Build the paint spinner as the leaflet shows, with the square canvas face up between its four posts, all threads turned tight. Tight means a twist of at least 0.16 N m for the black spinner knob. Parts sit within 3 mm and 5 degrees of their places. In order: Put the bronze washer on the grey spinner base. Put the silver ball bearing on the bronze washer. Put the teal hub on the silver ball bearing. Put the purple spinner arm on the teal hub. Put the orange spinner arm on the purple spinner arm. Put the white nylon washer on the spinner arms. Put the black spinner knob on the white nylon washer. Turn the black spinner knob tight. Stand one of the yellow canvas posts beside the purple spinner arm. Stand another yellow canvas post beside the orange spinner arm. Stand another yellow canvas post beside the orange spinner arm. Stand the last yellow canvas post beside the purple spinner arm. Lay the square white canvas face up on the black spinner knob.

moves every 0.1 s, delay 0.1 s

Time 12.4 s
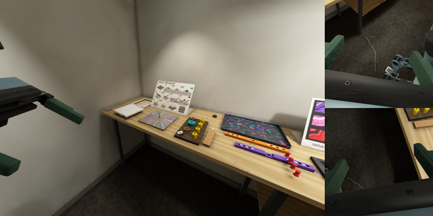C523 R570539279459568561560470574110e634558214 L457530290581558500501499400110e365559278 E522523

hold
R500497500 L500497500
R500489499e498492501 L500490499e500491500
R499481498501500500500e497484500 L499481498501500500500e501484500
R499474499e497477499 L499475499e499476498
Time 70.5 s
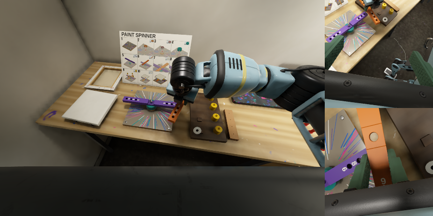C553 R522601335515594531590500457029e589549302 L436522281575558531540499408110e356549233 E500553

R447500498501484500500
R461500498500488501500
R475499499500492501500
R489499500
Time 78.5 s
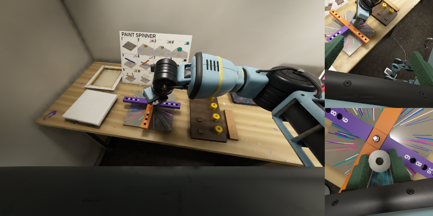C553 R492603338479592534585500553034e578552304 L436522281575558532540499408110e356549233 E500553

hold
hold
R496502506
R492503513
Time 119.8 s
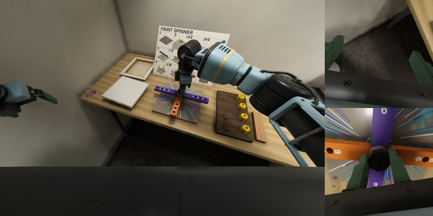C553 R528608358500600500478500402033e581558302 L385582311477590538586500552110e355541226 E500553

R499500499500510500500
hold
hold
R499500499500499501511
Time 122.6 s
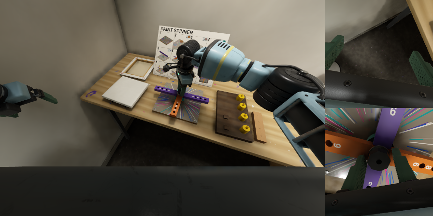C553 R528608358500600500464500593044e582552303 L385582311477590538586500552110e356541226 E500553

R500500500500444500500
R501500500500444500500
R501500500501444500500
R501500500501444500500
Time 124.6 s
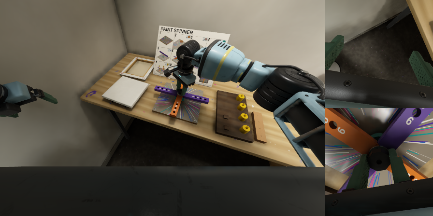C553 R528608358500600500467500595033e581553303 L385582311477590538586500552110e356541226 E500553

R500500501500554501500e500498500
R501500500500554500500
R501500500500554500500
R501500500500554500500
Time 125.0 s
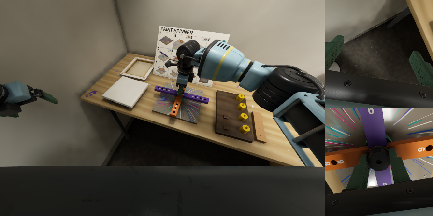C553 R528609358500600500538500593033e581552303 L385582311477590538586500552110e356541226 E500553

R501500500499554501500
R501500500499554501500
R501500499500554500500
R501499499500554500500
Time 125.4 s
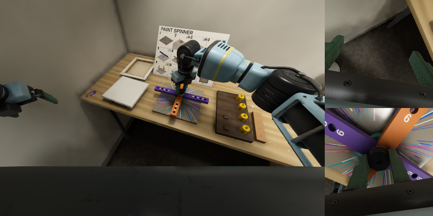C553 R528609359500600500597500526033e581554303 L385582311477590538586500552110e356541226 E500553

R501499499499554501500
R501499499499554501500
R501499499499554501500
R501499499499552501500
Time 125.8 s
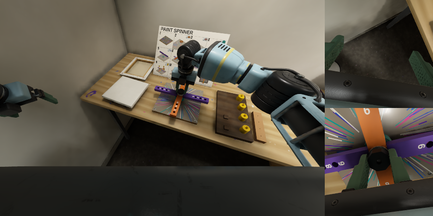C553 R528609358500600500585500447033e581555303 L385582311478590538586500552110e356541226 E500553

R501499498500546501500
R500499498500538500500
R500499499499530500500
R500499499500522501500
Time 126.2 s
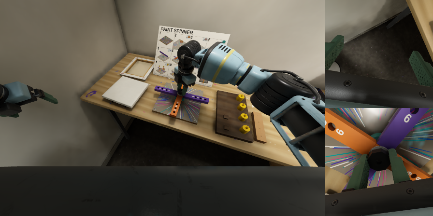C553 R528609358500600500536500407033e581556302 L385582311477590538586500552110e355541226 E500553

R500499499500515500500
R500499499500511500500
hold
hold
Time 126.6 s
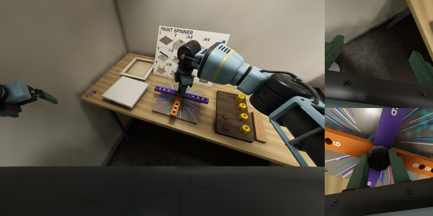C553 R528609358500600501516500401033e581557302 L385582311477590538586500552110e355541226 E500553

R500499499500501500511
hold
hold
hold
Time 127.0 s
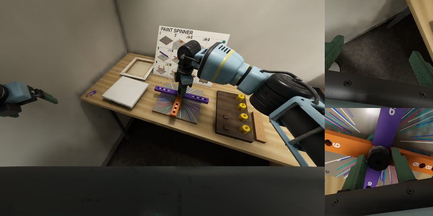C553 R528609358500600501515500401044e581557303 L385582311477590538586500552110e355541226 E500553

hold
R500495500
R501487500500500500504
R512482495501495499500
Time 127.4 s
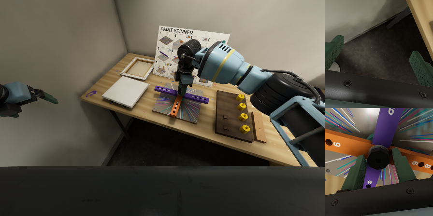C553 R528606358500600500515500401047e582555303 L385582311477590538586500552110e355541226 E500553

R529483488502488497500
R546489481503483496500
R556496476504479495500
R560500474504477494500
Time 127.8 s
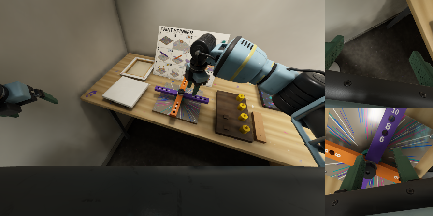C553 R546601350505600506538504408048e601553296 L385582311478590538586500552110e355541226 E500553

R560501474504476493500
R560501475504476493500
R560500475504477494500
R560500475505477494500e548490451
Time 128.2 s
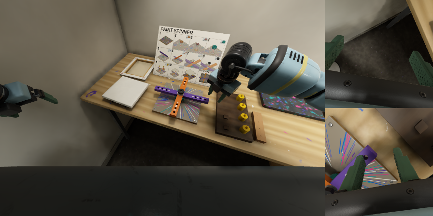C553 R573601339511598516569504428048e624552280 L385582311478590538586500552110e355541226 E500553

R559500474505477493500
R556502476504478494500
R550507479504480495500
R538511484503485496500
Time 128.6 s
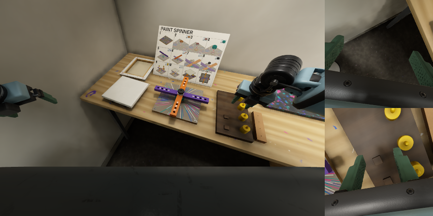C553 R598602328512595527589501455048e641548256 L385581311478590538586500552110e355541226 E500553

R524512490502490498500
R512509495501495499500
hold
hold
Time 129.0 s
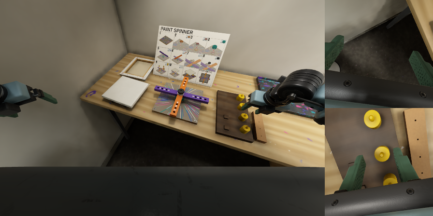C553 R604606325512595530593500463048e644548248 L385582311477590538586500552110e355541226 E500553

R500501500500500500500
R501506500
R502513499
R501520499500499500500
R501526499
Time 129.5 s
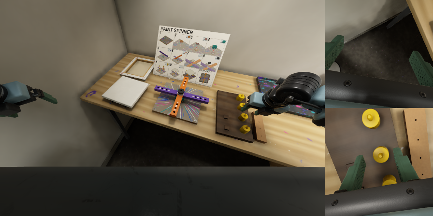C553 R605608325512595530593500463048e644549247 L385582311477590538586500552110e355541226 E500553

R501525500
R500520500
R500512500501500500500
R500505500
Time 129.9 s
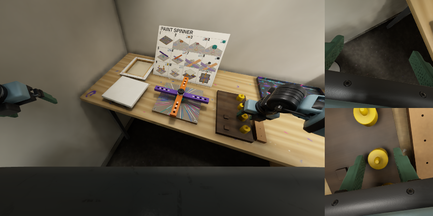C553 R605619325511595530593500464048e644552248 L385582311477590538586500552110e355541226 E500553

hold
hold
R500500500500500500460
R500500500500500500460
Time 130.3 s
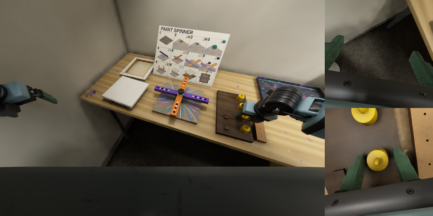C553 R605620325512594531593500464041e644552248 L385582311477590538586500552110e355541226 E500553

R500500500500500500460
hold
hold
hold
R500493500
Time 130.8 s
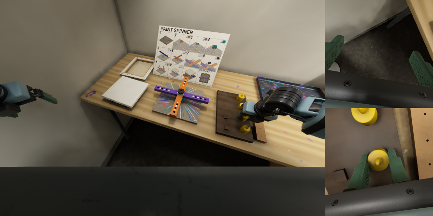C553 R605620325512594531593500464030e644552248 L385582311477590538586500552110e355541226 E500553

R500483500
R497469501500499500500
R491460503500498500500
R478456508499495500500e495489516
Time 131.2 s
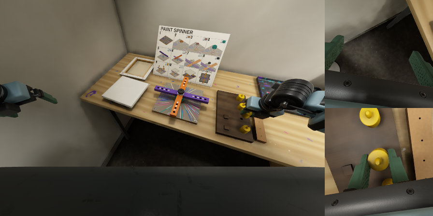C553 R603608325511594531594500466030e644549248 L385581311477590538586500552110e355541226 E500553

R465459513499492500500
R453473518500490499500
R445489520500488500500
R442496521500487500500
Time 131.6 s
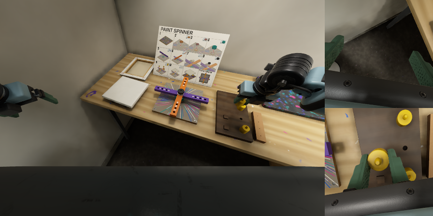C553 R584596333507595532598500480030e637548264 L385582311477590538586500552110e356541226 E500553

R442499521500487500500e470501544
R442500521500487500500e467500542
R442499521501487500500e464501539
R442500521501487501500e461502536
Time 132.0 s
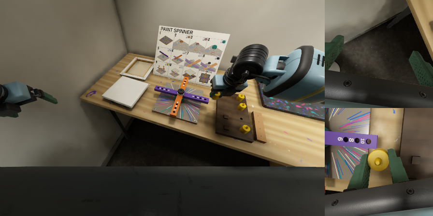C553 R558596342501595532600499500030e622549283 L385582311477590538586500552110e355541226 E500553

R442500521500488501500
R442500520500488500500
R442499520501487500500
R443500520501487500500
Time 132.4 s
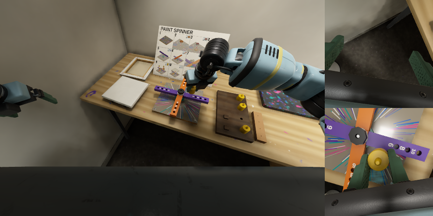C553 R532595351494595532598500519030e602549296 L385582311477590538586500552110e355541226 E500553

R444501520500487500500
R449506518500489501500
R457511515501491501500
R471512511501493500500
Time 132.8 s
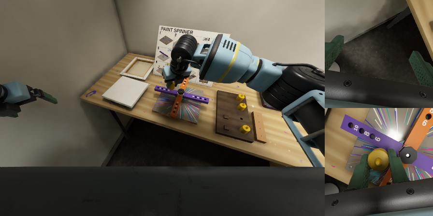C553 R510598359488595530593500536030e582551303 L385582311477590538586500552110e356541226 E500553

R483510507501496500500
R493506503
hold
R501501500
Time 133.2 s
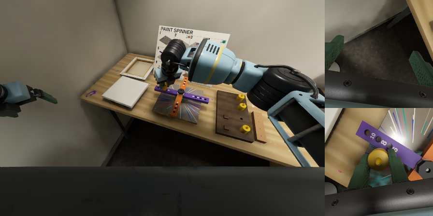C553 R505601361487594530592500539030e577552304 L385582311477590538586500552110e355541226 E500553

hold
hold
hold
R498501507
R495503513
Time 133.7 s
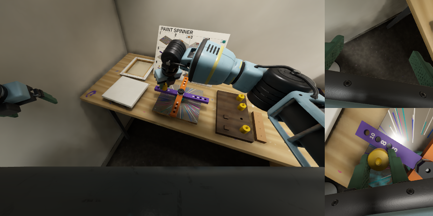C553 R505601361487594530592500539030e576552304 L385582311477590538586500552110e355541226 E500553

R493504516
R494504516
R497505510
R499506503
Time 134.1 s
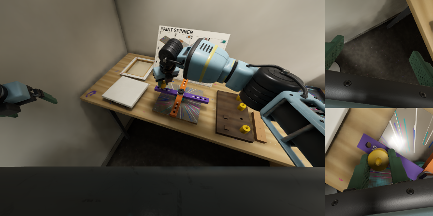C553 R503603368487595530592500539030e570553304 L385582311477590538586500552110e356541226 E500553

R500507500
R500507500
R500506500
R500506500
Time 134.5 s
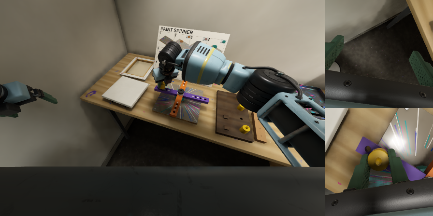C553 R503606368487595530592500539030e570554304 L385582311477590538586500552110e355541226 E500553

R500505500
R500504500
R500502500
hold
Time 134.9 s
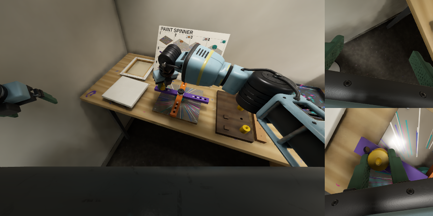C553 R503608368487595530592500539030e570555304 L385582311477590538586500552110e355541226 E500553

hold
R500500500500499500514
hold
hold
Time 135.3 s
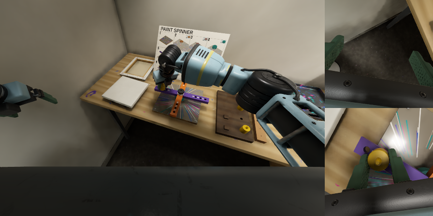C553 R503608368487595530592500540044e570555304 L385582311477590538586500552110e355541226 E500553

hold
R500495500
R500487500
R506477499500502500500
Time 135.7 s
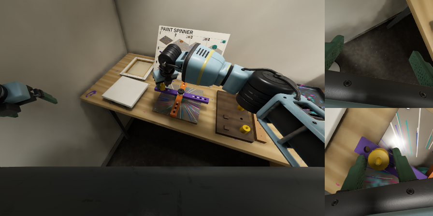C553 R503605368487594530592500540044e570554304 L385582311477590538586500552110e355541226 E500553

R518470496500504500500
R535474492500507500504
R553488488500510500500e549492491
R563498486500512500500e557497485
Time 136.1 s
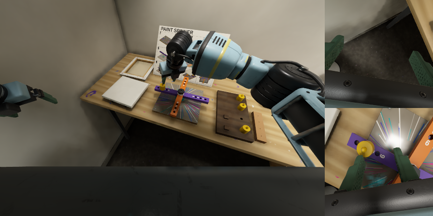C553 R514596366490594531595500532048e578550304 L385582311478590538586500552110e356541226 E500553

R566501486499513500500e556500481
R566502485499514500500e553501477
R566500485500514500500
R566500485500513500500
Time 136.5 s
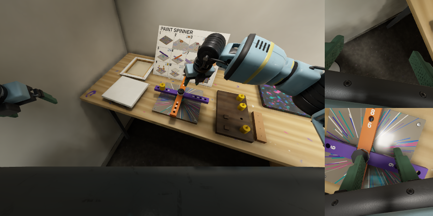C553 R546595358497594534600500510048e608549293 L385582311478590538586500552110e356541226 E500553

R566502485499513500500
R565500485499513500500
R565500485500513500500
R565502485500514500500e533496463
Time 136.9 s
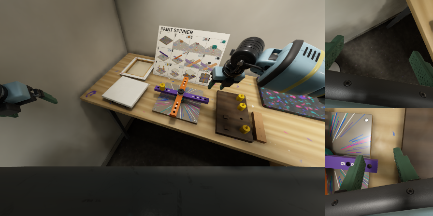C553 R575596351503594533599501490048e626549278 L385582311478590538586500552110e355541226 E500553

R565506485500514500500e529496463
R561511486500512499500e524499465
R554520487500510499500e519503469
R542521490500508500500
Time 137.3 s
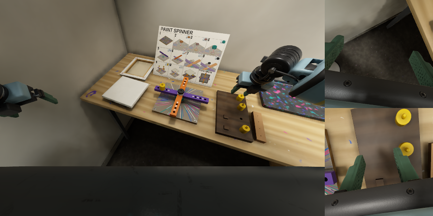C553 R602601345510594533596500471048e638549262 L385582311478590538586500552110e355541226 E500553

R527518493499506500500
R514510497
R505504500500501500500
hold
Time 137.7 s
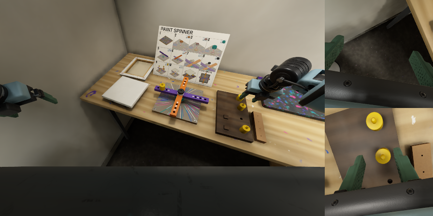C553 R610606343511594531594500466048e640550258 L385582311477590538586500552110e355541226 E500553

R500500500
hold
R500503499
R500509498
R500516497501501499500
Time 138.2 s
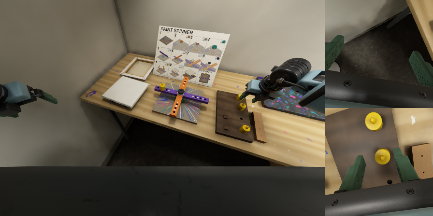C553 R610608343511594531594500466048e640550258 L385582311477590538586500552110e356541226 E500553

R500523496
R500525497
R500522498
R500516499
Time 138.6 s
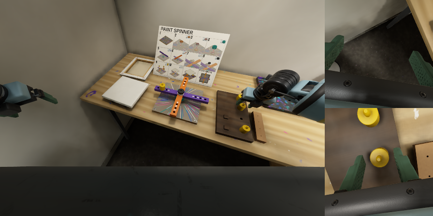C553 R610618341512594532594500465048e640554257 L385582311477590538586500552110e355541226 E500553

R500508500
R500503500
hold
hold
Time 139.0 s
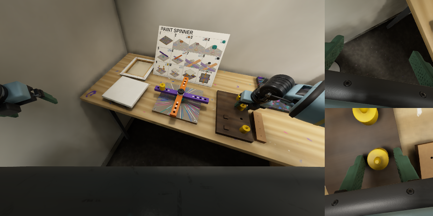C553 R610620341512594532594500465048e639554258 L385582311477590538586500552110e355541226 E500553

R500500500500500500460
R500500500500500500460
R500500500500500500460
hold
hold
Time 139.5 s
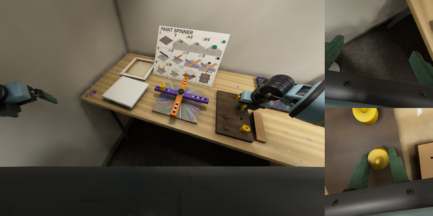C553 R610620341512594532594500465030e639554258 L385582311477590538586500552110e355541226 E500553

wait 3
R500492500
R499481500
R493466499500498500500
R485458498500496500500e500486503
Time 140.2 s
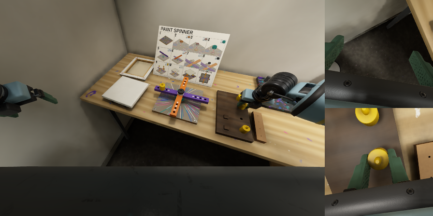C553 R609614341512594532594500465030e640552257 L385582311477590538586500552110e355541226 E500553

R469459495500493500500
R452468492499489500500
R441483491499486500500
R436495491500484500500
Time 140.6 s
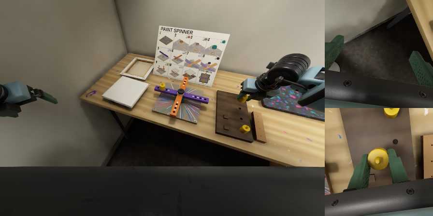C553 R593598339508594533598500478030e637549263 L385582311477590538586500552110e355541226 E500553

R435500490500484500500e482502528
R435500489500484500500e479501530
R435500489500484501500e475502532
R435501489499484501500e471504533
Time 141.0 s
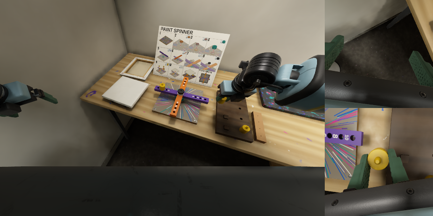C553 R564598334500594534600499503030e628550276 L385582311477590538586500552110e355541226 E500553

R435500489500484501500e466503533
R436499489500485500500
R440501489500486500500
R448503491500487501500
